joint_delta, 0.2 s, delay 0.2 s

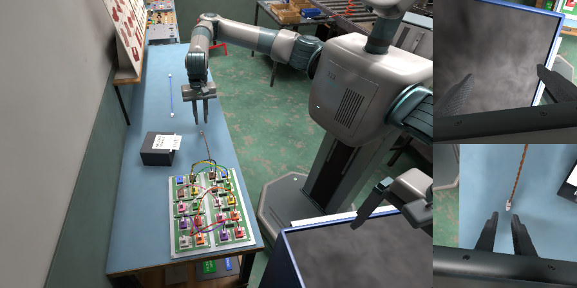R joints 98 63 -96 123 -86 90 -12, 487 -334 871, -2 -2 -100, 95 -30 -1, 27. L joints 129 68 -101 117 -66 106 -130, 453 399 1063, 0 0 -100, 0 -100 0, 128. Torso joints 593. Base. Camera 805 403 1509, -33 -63 -70, -88 47 -1

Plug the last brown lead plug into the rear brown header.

R497500499502495498501500 B500500500
